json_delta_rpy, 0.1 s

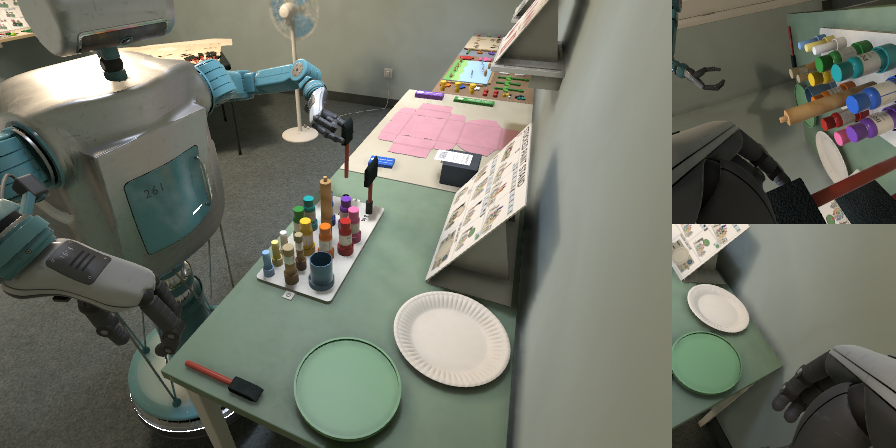R 488 -333 1073, 0 0 -100, 92 39 0, 36, tips 15 21 124, 22 72 125, 4 72 125. L 387 380 1003, 87 4 -49, -5 100 -1, 30, tips 15 -14 124, 15 -74 125, 6 -45 63. Base. Camera 796 -460 1419, -37 71 -61, 89 45 -1

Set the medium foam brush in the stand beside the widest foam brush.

{"right": {"grip": 0.38}, "left": {"position": {"x": 0.3, "y": 0.0, "z": -12.1}, "rotation": {"roll": 0.1, "pitch": 0.3, "yaw": -0.1}, "grip": 0.16}}
